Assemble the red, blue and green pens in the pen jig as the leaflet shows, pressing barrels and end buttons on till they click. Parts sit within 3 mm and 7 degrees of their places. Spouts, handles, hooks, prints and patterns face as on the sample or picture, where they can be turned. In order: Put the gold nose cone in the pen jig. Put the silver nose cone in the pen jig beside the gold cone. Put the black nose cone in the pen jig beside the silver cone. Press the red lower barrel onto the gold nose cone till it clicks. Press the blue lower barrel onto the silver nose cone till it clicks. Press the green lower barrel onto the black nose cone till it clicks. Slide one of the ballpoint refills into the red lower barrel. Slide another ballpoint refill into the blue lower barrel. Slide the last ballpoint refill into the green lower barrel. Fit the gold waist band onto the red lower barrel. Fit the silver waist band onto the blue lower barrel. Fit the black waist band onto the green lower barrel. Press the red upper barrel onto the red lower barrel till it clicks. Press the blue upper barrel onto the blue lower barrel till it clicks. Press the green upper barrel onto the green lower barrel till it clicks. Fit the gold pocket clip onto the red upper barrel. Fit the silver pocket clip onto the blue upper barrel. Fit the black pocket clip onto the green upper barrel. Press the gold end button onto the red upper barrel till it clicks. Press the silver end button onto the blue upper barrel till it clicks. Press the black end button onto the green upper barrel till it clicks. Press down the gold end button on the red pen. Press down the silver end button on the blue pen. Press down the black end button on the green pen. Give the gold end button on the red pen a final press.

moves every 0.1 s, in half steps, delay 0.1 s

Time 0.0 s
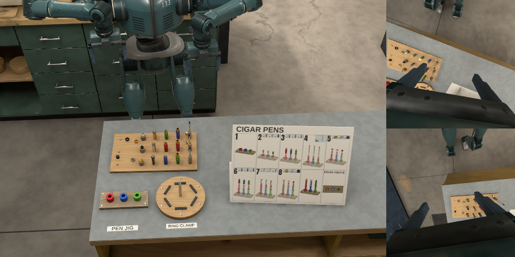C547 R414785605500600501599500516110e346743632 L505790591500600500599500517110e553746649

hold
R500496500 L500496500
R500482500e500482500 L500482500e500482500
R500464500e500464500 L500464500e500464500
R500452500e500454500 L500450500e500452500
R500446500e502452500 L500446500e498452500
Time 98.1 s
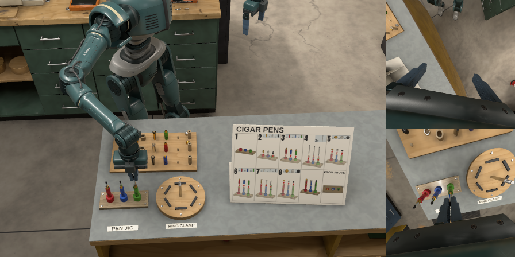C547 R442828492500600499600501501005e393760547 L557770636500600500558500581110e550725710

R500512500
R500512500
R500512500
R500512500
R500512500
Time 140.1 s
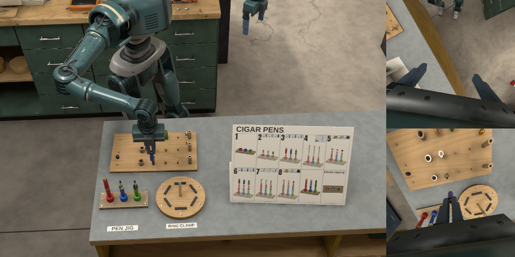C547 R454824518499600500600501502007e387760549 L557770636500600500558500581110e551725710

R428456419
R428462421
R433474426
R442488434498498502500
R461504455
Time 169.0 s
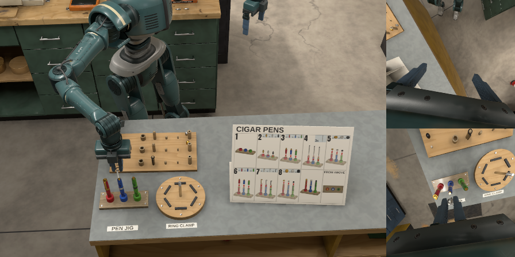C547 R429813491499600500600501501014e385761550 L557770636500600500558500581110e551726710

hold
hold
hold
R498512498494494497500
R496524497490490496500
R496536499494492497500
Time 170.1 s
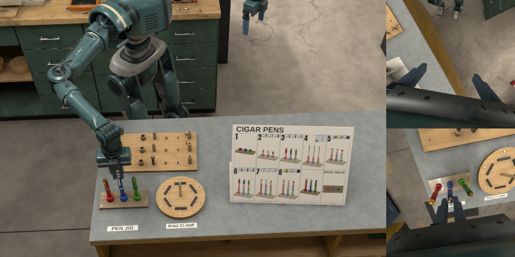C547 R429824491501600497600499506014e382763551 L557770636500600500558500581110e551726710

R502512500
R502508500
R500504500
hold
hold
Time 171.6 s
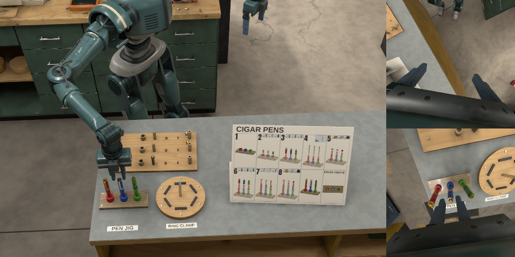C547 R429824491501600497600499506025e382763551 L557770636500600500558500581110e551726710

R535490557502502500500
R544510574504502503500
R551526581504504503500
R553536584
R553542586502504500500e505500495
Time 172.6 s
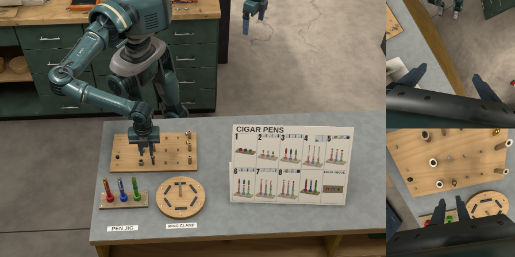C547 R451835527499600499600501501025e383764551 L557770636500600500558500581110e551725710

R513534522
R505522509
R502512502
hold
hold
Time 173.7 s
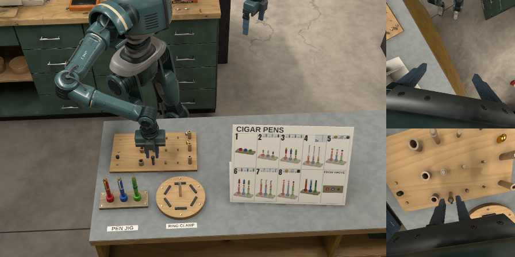C547 R454846532499600500600501501025e387767549 L557770636500600500558500581110e551725710

hold
R500500500
R500500500500500500486
hold
hold
hold
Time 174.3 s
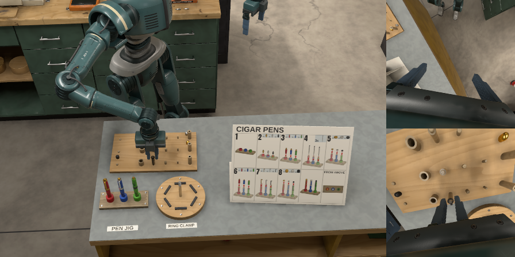C547 R454848532499600500600501501015e387768549 L557770636500600500558500581110e551725710

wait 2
R500492500
R500480500
R500458500
R498436498
R496414489
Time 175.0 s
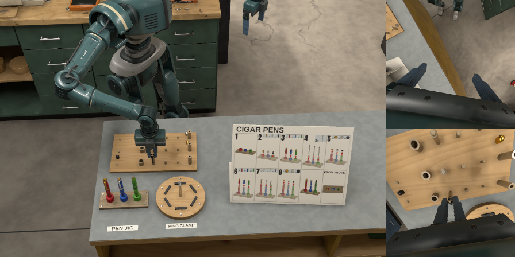C547 R454843532499600500600501501014e386767550 L557770636500600500558500581110e551725710

R492404476
R487410455
R481420434
R475434417500498500500
R473446406
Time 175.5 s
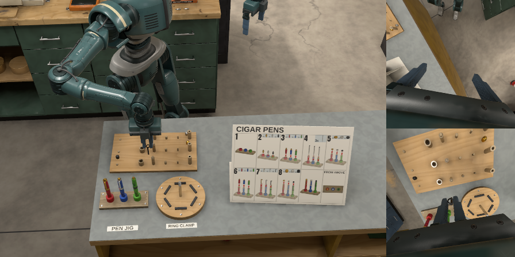C547 R452821523499600500600501501014e383762550 L557770636500600500558500581110e551725710

R470460402e522492489
R470470402e531494487
R473484408500498500500e533494487
R476498423
R484510447
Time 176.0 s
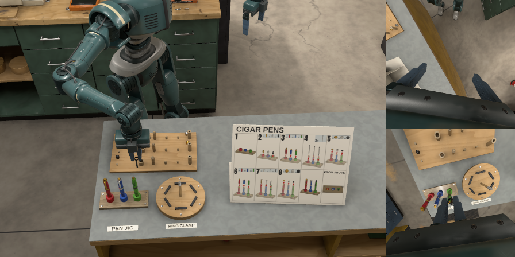C547 R444811499500600501600500502014e390761548 L557770636500600500558500581110e551725710

R492518472
R496516489
R499510496
hold
hold
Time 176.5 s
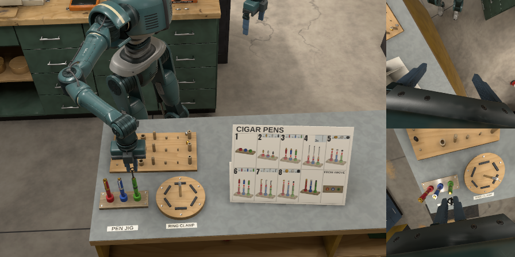C547 R442814491500600501600500502014e393761547 L557770636500600500558500581110e551725710

hold
R500512500492498499500
R498524502488498498500
R496536501492498499500
R498542500
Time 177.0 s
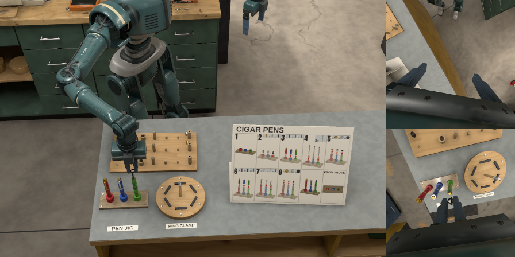C547 R442816491500600496600500503014e391762548 L557770636500600500558500581110e551725710

R502538500
R502530502
R500520502
R500516500
R500512500
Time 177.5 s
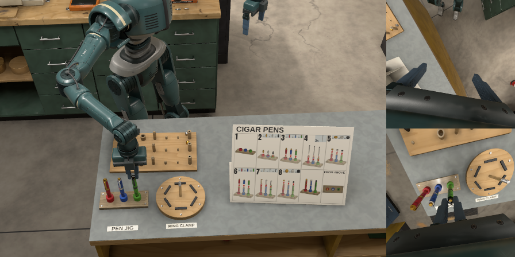C547 R441825491500600495600500504014e390763548 L557770636500600500558500581110e551725710

R500508500
R500504500
hold
hold
R500500500500500500511
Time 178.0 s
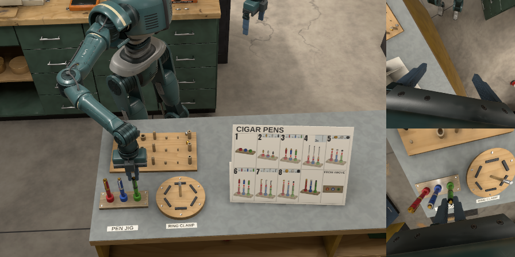C547 R442827491500600495600500504014e391764548 L557770636500600500558500581110e551725710

hold
hold
hold
R500498500
R500492500
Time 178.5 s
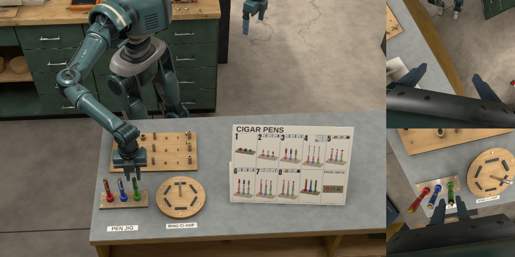C547 R442827491500600495600500504025e391764548 L557770636500600500558500581110e551725710

R502482502
R508470513
R518464527
R536474551
R549490571502502500500
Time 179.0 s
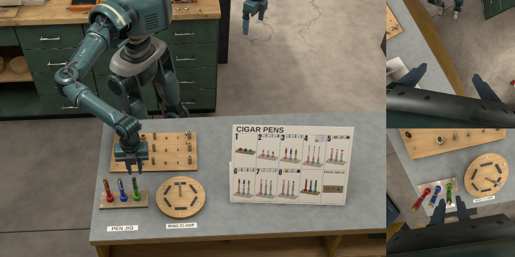C547 R444820495500600495600500504025e389763548 L557770636500600500558500581110e551725710

R559506585
R561516587504502501500
R562522589
R562522589
R562524589502500500500
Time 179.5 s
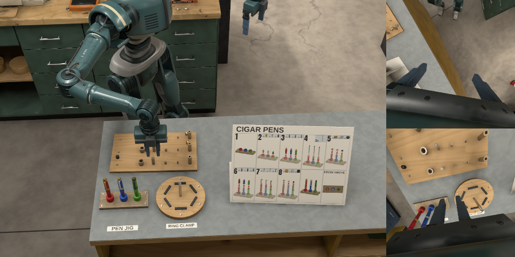C547 R460823517500600496600500502025e391764548 L557770636500600500558500581110e551725710

R561524587504500501500e538506490
R561524587504502501500
R563524587
R561530587502500500500
R559536583504500501500
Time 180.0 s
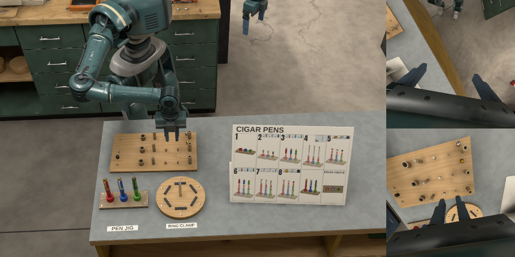C547 R476830540499600498600501501025e401766545 L557770636500600500558500581110e551725710

R554548576
R546560566
R533570548
R519568530
R510554514
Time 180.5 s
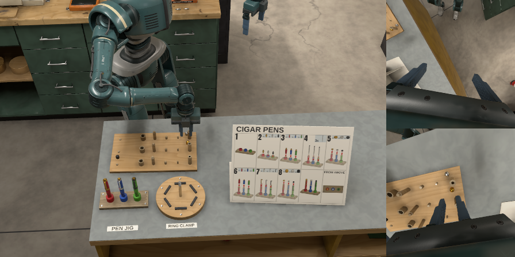C547 R488844557498600500600502501025e416774546 L557770636500600500558500581110e551725710

R504534503
R500518500
R500508500
R500504500
hold
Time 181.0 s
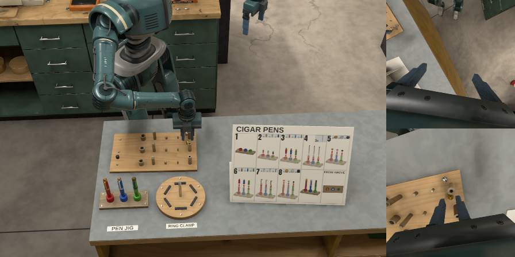C547 R488851558499600500600501501025e418778547 L557770636500600500558500581110e551725710

hold
hold
R500508500
R500516500
R500526500
R500528498500502500500
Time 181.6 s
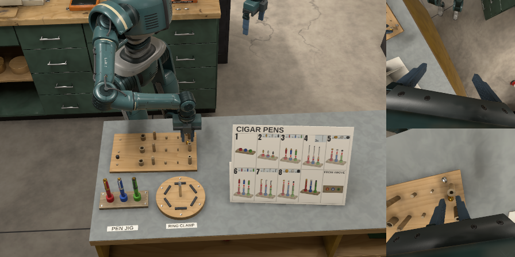C547 R488854558499600500600501501025e418779547 L557770636500600500558500581110e551725710

R502522500
R500512500
hold
R500502500
R500500500500500500475
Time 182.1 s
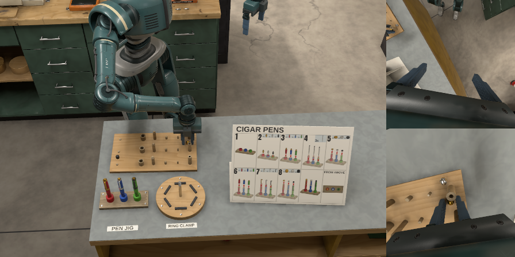C547 R488858558499600500600501500025e419781547 L557770636500600500558500581110e551725710

hold
hold
hold
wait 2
R500490500
R500478500
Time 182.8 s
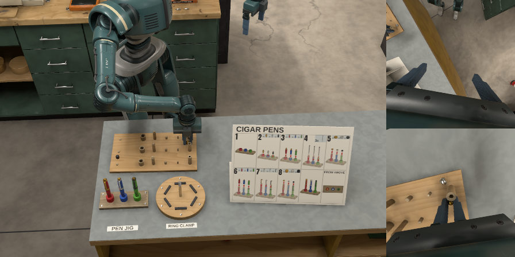C547 R488858558499600500600501500013e419781547 L557770636500600500558500581110e551725710

R500454500
R496430497
R484412485
R468408470
R451418451
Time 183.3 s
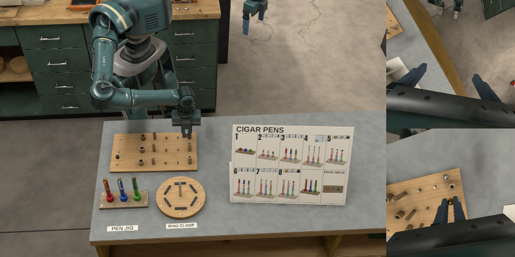C547 R487844556499600499600501500013e415775546 L557770636500600500558500581110e551725710

R435434439
R425454429
R420466422
R418474420
R418476420500500500500
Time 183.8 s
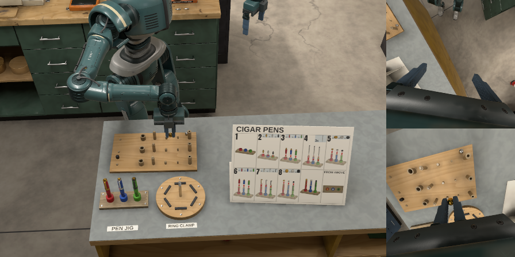C547 R470828540499600500600501501013e397767546 L557770636500600500558500581110e551725710

R418478420
R416478419
R418478420
R416478419
R418478420
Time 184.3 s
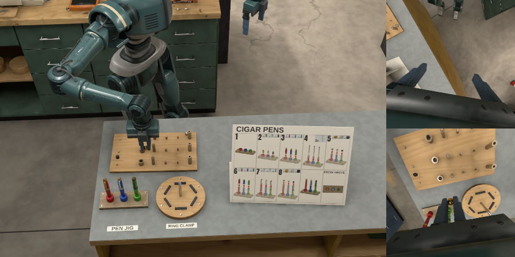C547 R449821520499600500600501501013e382762551 L557770636500600500558500581110e551725710

R418478420
R418480420
R418484422
R425494427
R435506439
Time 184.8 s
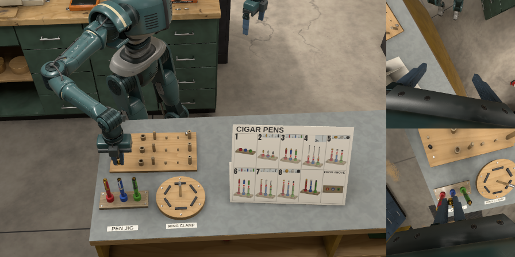C547 R427816499499600501600501501013e377760553 L557770636500600500558500581110e551725710

R456516458
R478522476
R491518490
R496510497
R500504500
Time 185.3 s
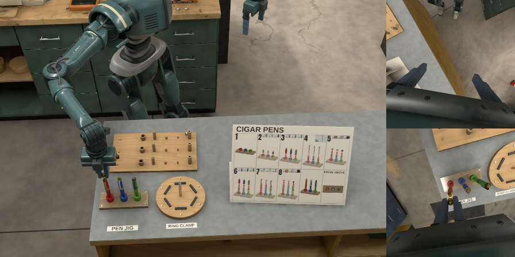C547 R417819489499600500600501501013e379761553 L557770636500600500558500581110e551725710

hold
hold
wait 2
R502506502
R501512506
R499516506
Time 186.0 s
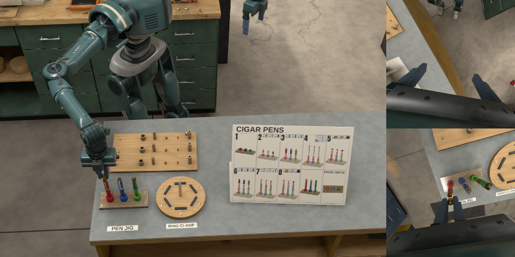C547 R417820489499600500600501501013e379761553 L557770636500600500558500581110e551725710

R497514504
R500512502
R500510500
R500510500
R500510500
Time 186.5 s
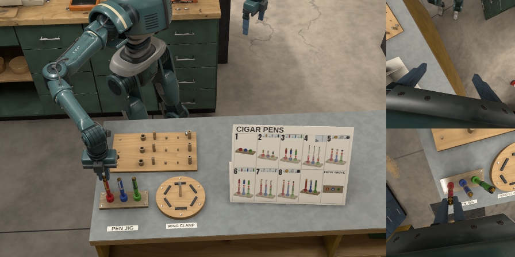C547 R417824490499600500600501501013e378761553 L557770636500600500558500581110e551725710

R502510500
R502510502
R500514502
R496522501
R494528499500498500500
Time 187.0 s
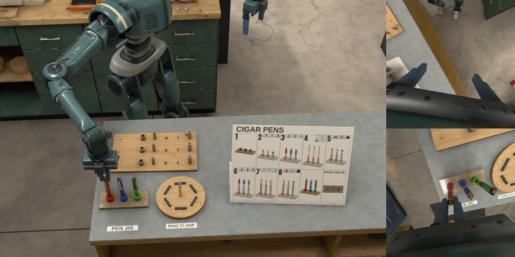C547 R417825490499600500600501501013e378761553 L557770636500600500558500581110e551725710

R494532499
R496532499
hold
R498530500504500503500
hold
